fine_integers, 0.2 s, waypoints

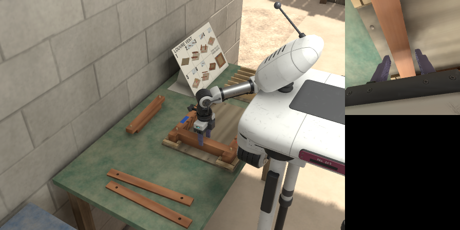R 515 -121 68, -2 0 -100, -2 -100 0, 56. Base. Camera -81 1002 1171, 45 -66 -60, -84 -54 -4
51483,-12142,6842,31389,-288,-367,5590,0,0,0

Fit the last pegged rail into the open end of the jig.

55354,-12563,9269,31297,-2695,-375,5890,-21,36,1
